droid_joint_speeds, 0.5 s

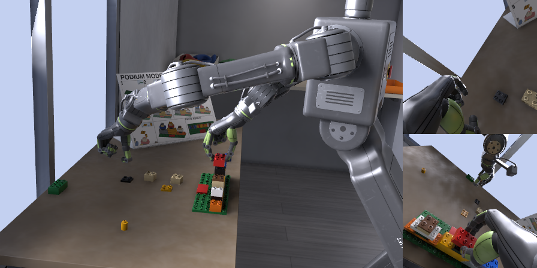R joints 57 19 -92 123 20 -90 82, 346 37 859, -1 1 -100, 95 33 0, 26, tips 16 26 124, 24 68 125, 7 67 126, -10 43 56, -22 41 51. L joints 73 32 -96 72 52 -41 47, 627 160 823, 1 -1 -100, -98 20 -1, 28, tips 16 -17 107, 16 -77 108, 6 -43 74, -10 -41 66, -21 -39 60. Torso joints 444. Base. Camera -128 1256 1293, 39 -88 -27, -91 -42 6

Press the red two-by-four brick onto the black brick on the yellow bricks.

[0.01, 0.00, -0.02, 0.00, -0.02, 0.00, -0.02, 0.88, 0.000, 0.000, 0.000, 0.000, 0.000, 0.000, 0.000, 0.000, 0.000, 0.000, 0.000, 0.000, 0.000, 0.000, 0.000, 0.00, 0.00, 0.00, 0.01, -0.01, 0.00, 0.01, 0.71, 0.000, 0.000, 0.000, 0.000, 0.000, 0.000, 0.000, 0.000, 0.000, 0.000, 0.000, 0.000, 0.000, 0.000, 0.000, 0.000, 0.000, 0.000, 0.000]
